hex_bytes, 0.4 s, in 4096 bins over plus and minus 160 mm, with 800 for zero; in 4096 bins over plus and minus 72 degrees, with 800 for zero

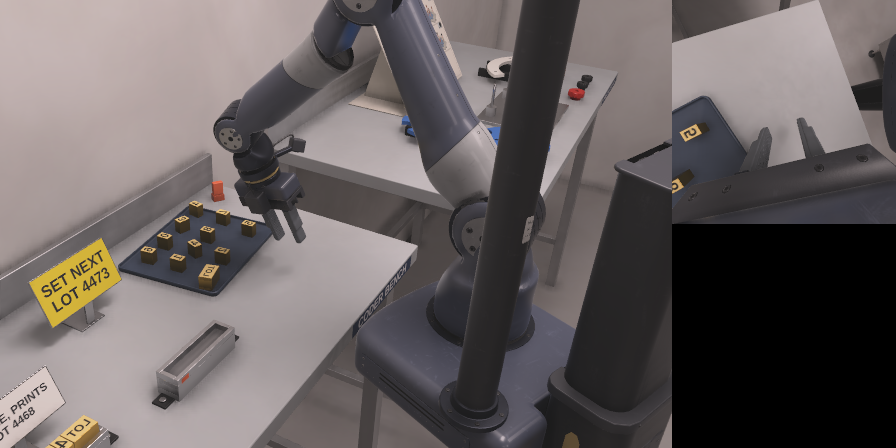R -55 669 1095, 36 93 7, 79 -26 -56, 39. Base. Camera 740, 2 51 86, 100 -4 0

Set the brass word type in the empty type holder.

3C157369599B9846DBA5A800800800
